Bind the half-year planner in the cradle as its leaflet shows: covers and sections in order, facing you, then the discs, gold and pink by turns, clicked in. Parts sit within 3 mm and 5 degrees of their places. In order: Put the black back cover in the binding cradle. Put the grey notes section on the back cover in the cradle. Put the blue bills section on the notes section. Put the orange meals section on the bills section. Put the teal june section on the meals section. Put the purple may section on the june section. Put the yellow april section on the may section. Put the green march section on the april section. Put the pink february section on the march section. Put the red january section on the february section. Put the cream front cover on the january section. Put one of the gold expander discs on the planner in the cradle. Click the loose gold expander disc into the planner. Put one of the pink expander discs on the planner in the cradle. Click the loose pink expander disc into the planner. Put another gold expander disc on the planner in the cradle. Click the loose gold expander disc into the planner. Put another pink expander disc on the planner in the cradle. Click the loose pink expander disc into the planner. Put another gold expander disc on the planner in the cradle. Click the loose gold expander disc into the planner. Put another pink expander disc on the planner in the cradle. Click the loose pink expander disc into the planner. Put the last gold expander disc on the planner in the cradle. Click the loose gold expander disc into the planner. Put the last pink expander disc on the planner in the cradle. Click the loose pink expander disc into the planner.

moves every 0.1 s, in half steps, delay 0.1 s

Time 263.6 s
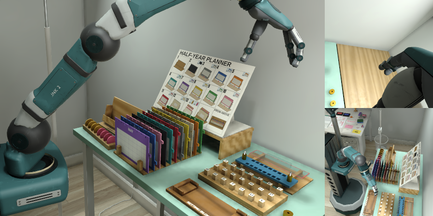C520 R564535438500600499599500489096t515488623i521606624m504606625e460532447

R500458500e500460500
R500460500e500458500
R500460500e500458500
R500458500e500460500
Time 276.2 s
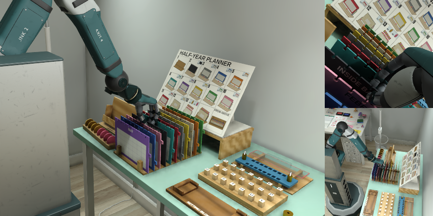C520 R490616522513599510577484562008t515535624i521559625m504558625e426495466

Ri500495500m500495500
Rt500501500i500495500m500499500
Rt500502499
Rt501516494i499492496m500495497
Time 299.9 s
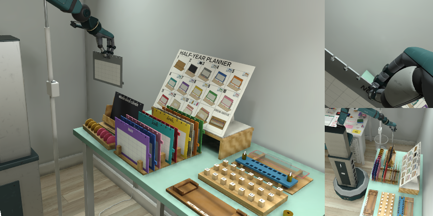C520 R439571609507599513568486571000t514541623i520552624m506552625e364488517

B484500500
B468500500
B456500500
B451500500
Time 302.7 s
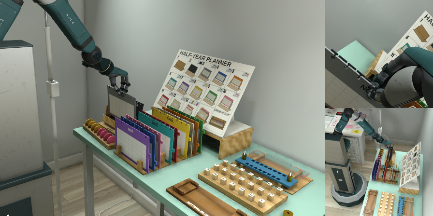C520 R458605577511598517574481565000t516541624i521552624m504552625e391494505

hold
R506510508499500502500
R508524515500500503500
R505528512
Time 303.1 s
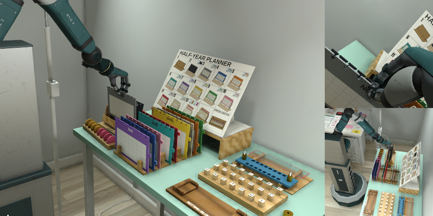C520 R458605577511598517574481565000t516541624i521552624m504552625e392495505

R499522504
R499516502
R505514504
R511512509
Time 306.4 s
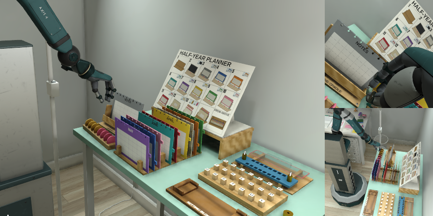C520 R446603547512599509577485562008t515535624i522558626m504559626e378485488

B486500500
B472500500
B459500500
B448500500
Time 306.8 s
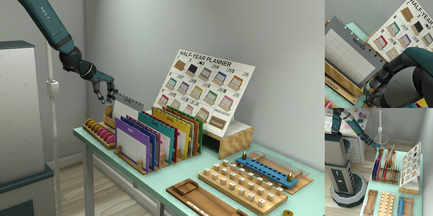C520 R449603543512599509577485562008t515535624i522558626m504559626e381485483

B442500500
B441500500
B444500500
B450500500
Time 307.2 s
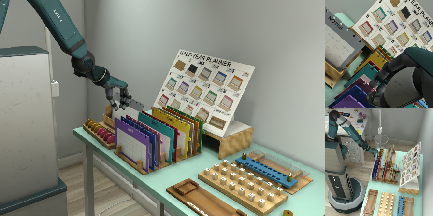C520 R465603524512599509577485562008t515535624i522558626m504559626e396485465

B460500500
B474500500
hold
hold
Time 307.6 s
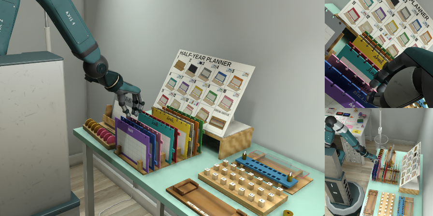C520 R476603511512599509577485562008t515535624i522558626m504559626e408485452

hold
hold
hold
hold
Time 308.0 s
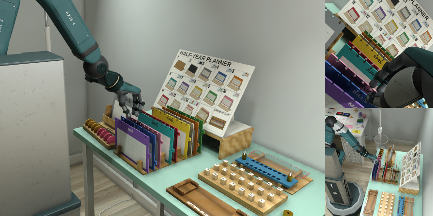C520 R476603511512599509577485562008t515535624i522558626m504559626e408485452

hold
R511516509
R521532516
R521540518
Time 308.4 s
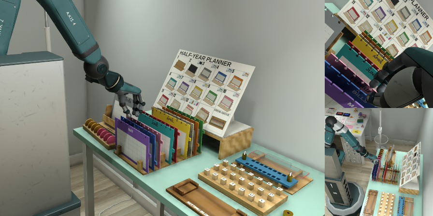C520 R476604512512599509577485562008t515535624i522558626m504559626e409486453

R514540512
R506534505503502500500
R503528503
R502522501
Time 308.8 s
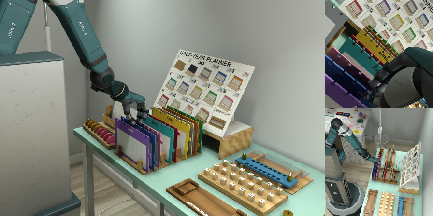C520 R480612514512599510577485562008t515535624i522558626m504559626e418490460

R500514500
R501508498
R500506500
hold
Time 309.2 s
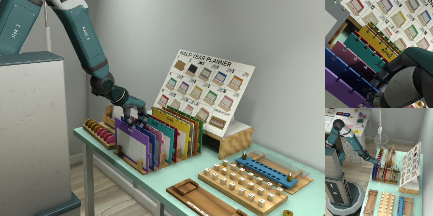C520 R480616514512599510577484561008t515535624i522558626m504558625e420491462

R500502500
Rt500503501i500494500m500495500
hold
Rt500504500i499493499m500495500
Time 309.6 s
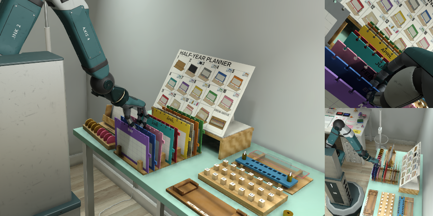C520 R480616514512599510577484561004t515537624i522556626m504556625e421491462

Rt500506500m500496500
Rt500509497i499494498m500498499
Rt502522491i499485494m501494496
Rt505534481i498477488m501489493
Rt505536479i497475486m501487492
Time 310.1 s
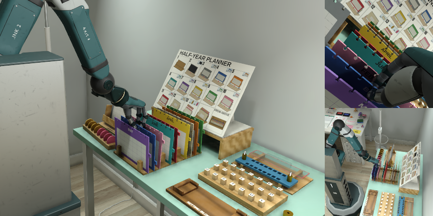C520 R480616515512599510577484561000t515540625i521552626m504553625e421491462

R500498500i496474486m501487493
R500486500t505535480
R500472500499500502500
R502448501493500508500t505535481
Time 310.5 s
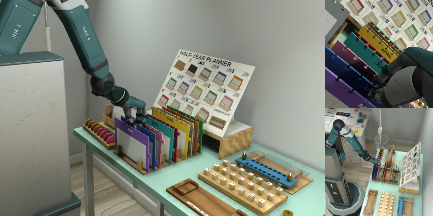C520 R480615515512599510577484561000t516541624i521552626m506553625e420491461

R503426503489498512500
R502404501492500509500
R500394500496500505500
R498390499
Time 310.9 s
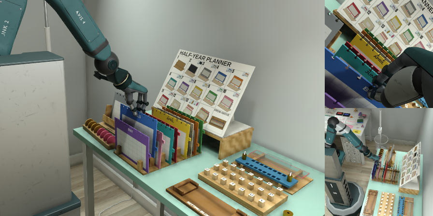C520 R480600515506600505578492562000t516541624i521551626m507552625e410486453

R503396503
R518410516
R535428530m498486492
R557458550
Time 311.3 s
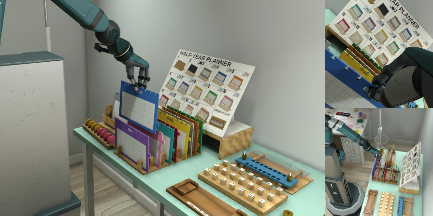C520 R482578516506600504578493562000t516541624i521551626m507552625e399483445

R572486561
R567500557t506536480m502488494
R551502545
R527500524
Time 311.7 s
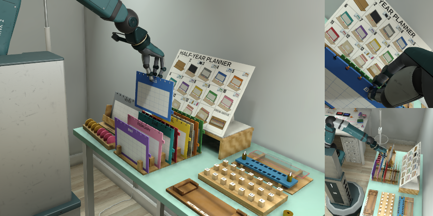C520 R495573527505600504578494563000t515540624i521551625m502552625e409486453

hold
hold
hold
hold
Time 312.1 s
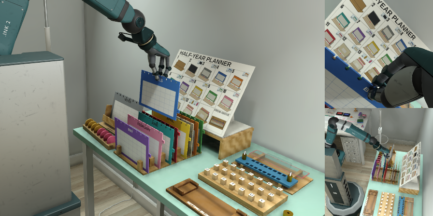C520 R498573530505600504578493563000t515540624i521551625m503552625e413487456

B507500500
B519500500
B533500500
B544500500
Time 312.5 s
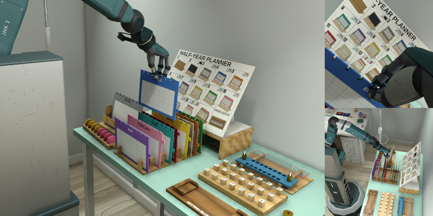C520 R497573532505600505578493562000t515540624i521551625m503552625e410487458

B553500500
B560500499
B563500499
B562500500
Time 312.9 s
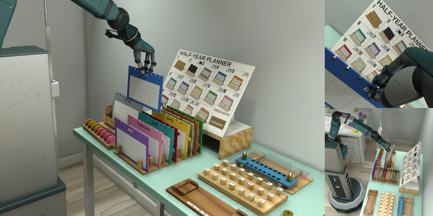C520 R482573549505600505578493562000t515540624i521551625m503552625e396487475

B557500500
B550500500
R501498498500500500500 B541500500
B529500500
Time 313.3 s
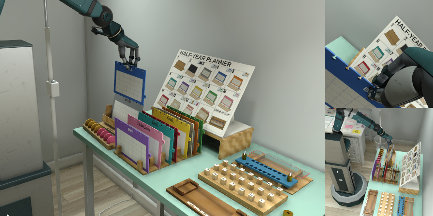C520 R466573568505600504578493562000t515540624i521551625m503552625e381487494

B515500500
R503500497
hold
hold
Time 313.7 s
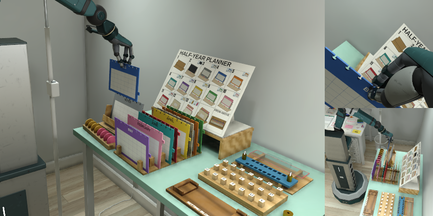C520 R461573574505600504578493563000t515540624i521551625m503552625e376487500

hold
hold
hold
R500524506504500498500m502487492
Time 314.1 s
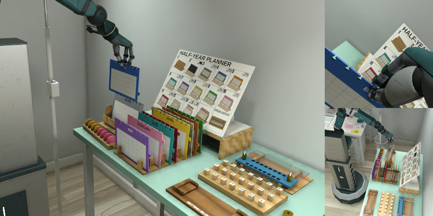C520 R461573574505600504578493563000t515540624i521551625m503552625e376487500

R498552511507500495500
R497576519508500494500
R496590520511500494500t507536480m503489493
R492598515510500495500
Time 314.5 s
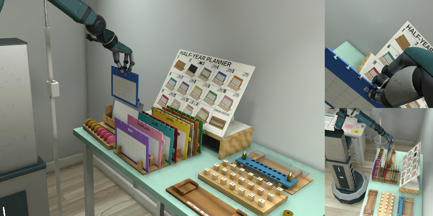C520 R462583577508599508578488562000t515540624i521551626m501551624e379489503

R490596505
R492576501
R493548499
R496524499
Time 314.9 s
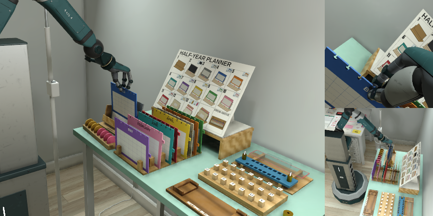C520 R460602579510599512577484561000t515540624i521551626m501551624e386494510

hold
hold
hold
R492510503500498497500
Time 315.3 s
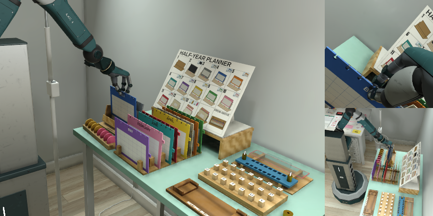C520 R460605579510599512577484562000t515540624i521551626m501551624e388495511

R486522507500496497500
R488526505
R493520502500498500500t505536480
R500518503
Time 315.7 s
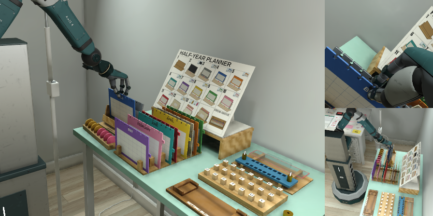C520 R458609579511599513576483563000t515540624i521551626m501551624e389496513

R506518508
R511514512
R512508511
R506504505
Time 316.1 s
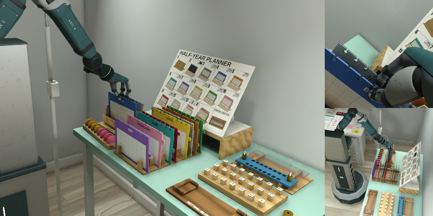C520 R459613581511599512576484563000t514540624i521551625m501552624e391498515

hold
Rm504487494
hold
Rt504528487i498480490m503489494
Rt501510497i499493497m501497498
R500500500t500499500i500501500m500501499
R498498499t500497500i500503500m500503500
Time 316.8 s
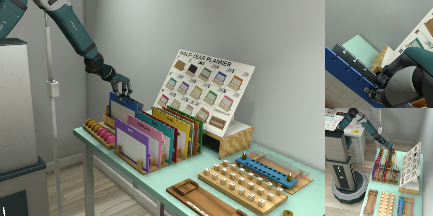C520 R460613581511599512576484563000t514540624i521551626m501552625e392499516

Rt500496500i500505500m499505500
R500498500t501493500i500509500m501508500
R502494501i500508500m502506500
R503486503t501498500i500504500
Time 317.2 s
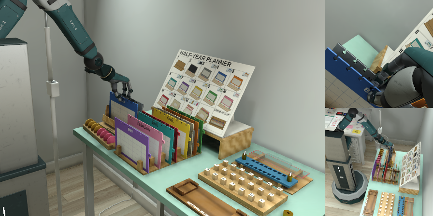C520 R459613581511599512576484563007t514535624i521557626m501557625e391499516

R505478504m502501501
R506470502
R507464504500500500500i500499500m501500500
R523462507t501506499i500496499m501498499
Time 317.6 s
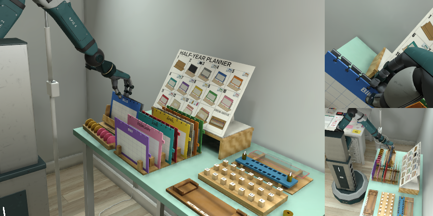C520 R460608582511599513576483563013t515533624i521561626m503561626e390497514

R542466513498502499500t500501500i500499500m501499500
R561484519498502499500t501506498i500496498m500497499
R571500522498502499500t501511497i500493498m500496499
R565506520498502499500t500501500i500499500m500499500
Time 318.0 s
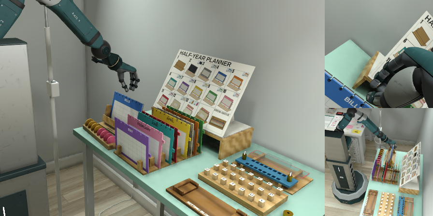C520 R468602585512599511576484563008t515536624i521558625m504560625e391498514

R551504515498502499500t500503499i500498500m500499500
R529502507t499493502i500504501m500501501
hold
hold
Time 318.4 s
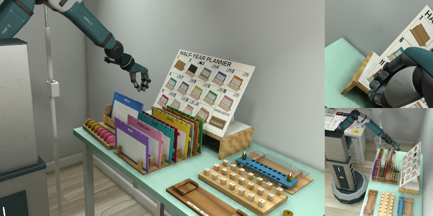C520 R479603588512599510577484562001t516540623i521556624m504558625e398503518

hold
B497500500
B488500500
B474500500
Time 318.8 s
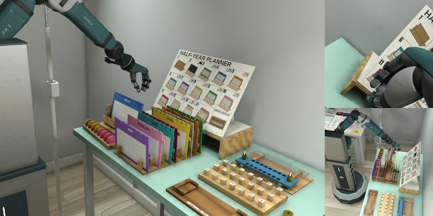C520 R480603588513599510577484562008t515535624i521559625m504558625e398503517

B461500500
B450500500
B443500500
B438500500
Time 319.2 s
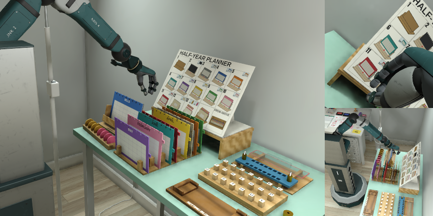C520 R490603576513599510577484562008t515535624i521559625m504558625e408503505

B437500500
B440500500
B446500500
B455500500
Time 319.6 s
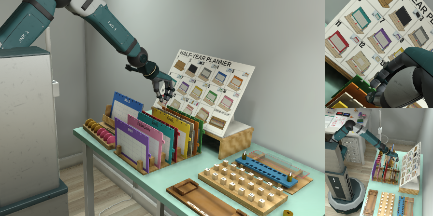C520 R505603558513599510577484562008t515535624i521559625m504558625e424503485

B466500500
B479500500
hold
hold
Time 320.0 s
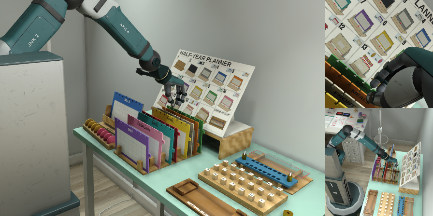C520 R516603543513599510577484562008t515535624i521559625m504558625e434503473

hold
hold
hold
hold
